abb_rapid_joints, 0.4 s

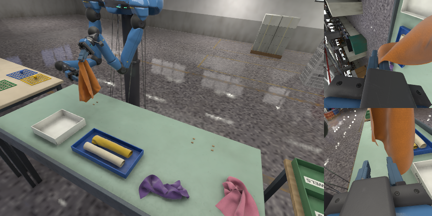R joints 11 0 101 77 -103 -82, 432 -68 257, 0 97 -26, 100 -1 0, 41. L joints -36 18 136 -43 -105 -85, 517 77 467, 81 22 -54, -58 12 -81, 6. Torso joints 790. Base. Camera 1186 912 824, -75 -31 -58, -43 90 8
T_ROB_R: MoveAbsJ [10.9,0.3,100.7,77.0,-103.0,-81.8], vmax, fine, tool0;
T_ROB_R: g_MoveTo 40.5;
T_ROB_L: MoveAbsJ [-36.3,17.7,136.4,-42.8,-105.2,-84.5], vmax, fine, tool0;
T_ROB_L: g_MoveTo 5.9;
Set_torso [789.6];
Set_base [0.0,0.0,0.0];

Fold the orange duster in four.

T_ROB_L: g_MoveTo 0.0;
Set_base [-0.1,0.0,0.0];
